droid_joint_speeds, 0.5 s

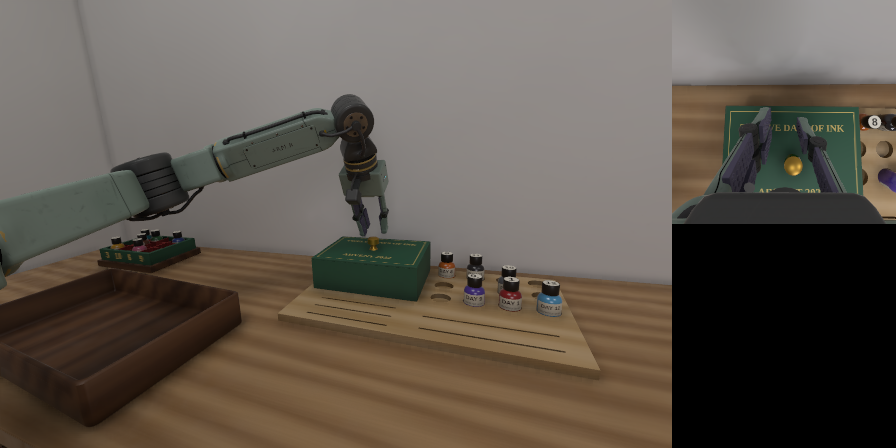R joints -16 95 76 81 -69 -92 -61, 867 -234 122, 45 -1 -89, -2 -100 0, 33. Torso joints 610. Base. Camera 184 -436 293, 90 38 -23, 38 -92 -6

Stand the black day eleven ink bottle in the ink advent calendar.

[0.67, 0.08, 0.12, -0.69, 0.03, 0.06, 0.01, 0.73, 0.001, 0.000, 0.000, 0.000]
